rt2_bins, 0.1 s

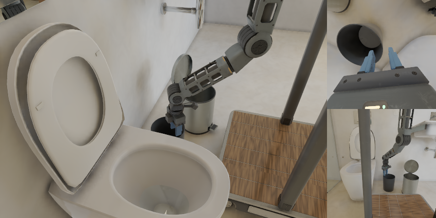R 596 102 276, 3 -3 -100, -71 71 -5, 40. Camera 322 895 1145, 29 -69 -66, -94 -34 -5

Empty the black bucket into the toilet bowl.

0 128 128 122 128 128 128 147
